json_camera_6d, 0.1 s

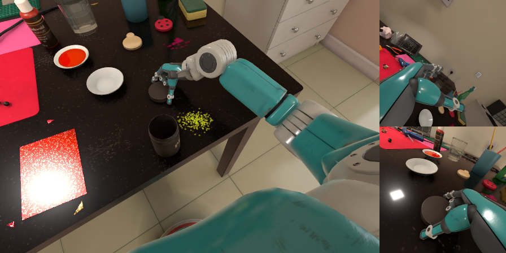R -68 -86 479, -47 67 57, -55 -73 41, 47, tips 10 -8 81, 10 69 82, 4 29 49, -6 26 43, -14 26 39. L -256 -91 139, 47 -83 30, 87 40 -28, 63, tips 10 8 81, 14 -69 82, 3 -70 83, -8 -70 80, -19 -69 68. Camera 385, 0 -49 -87
{"right": {"position": [-0.068, -0.086, 0.479], "rotation": [-0.694, 0.122, -0.710, -0.549, -0.728, 0.411], "gripper": 0.047, "thumb": [0.010, -0.008, 0.081], "index": [0.010, 0.069, 0.082], "middle": [0.004, 0.029, 0.049], "ring": [-0.006, 0.026, 0.043], "little": [-0.014, 0.026, 0.039]}, "left": {"position": [-0.256, -0.091, 0.139], "rotation": [-0.112, -0.397, -0.911, 0.874, 0.397, -0.280], "gripper": 0.063, "thumb": [0.010, 0.008, 0.081], "index": [0.014, -0.069, 0.082], "middle": [0.003, -0.070, 0.083], "ring": [-0.008, -0.070, 0.080], "little": [-0.019, -0.069, 0.068]}}

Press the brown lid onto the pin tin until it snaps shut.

{"right": {"position": [-0.068, -0.086, 0.479], "rotation": [-0.694, 0.122, -0.710, -0.549, -0.728, 0.411], "gripper": 0.036, "thumb": [0.010, -0.001, 0.082], "index": [0.010, 0.061, 0.083], "middle": [0.004, 0.029, 0.048], "ring": [-0.006, 0.026, 0.044], "little": [-0.014, 0.026, 0.039]}, "left": {"position": [-0.255, -0.091, 0.139], "rotation": [-0.112, -0.396, -0.911, 0.874, 0.397, -0.280], "gripper": 0.063, "thumb": [0.010, 0.008, 0.081], "index": [0.014, -0.069, 0.082], "middle": [0.003, -0.070, 0.083], "ring": [-0.008, -0.070, 0.080], "little": [-0.019, -0.069, 0.068]}}
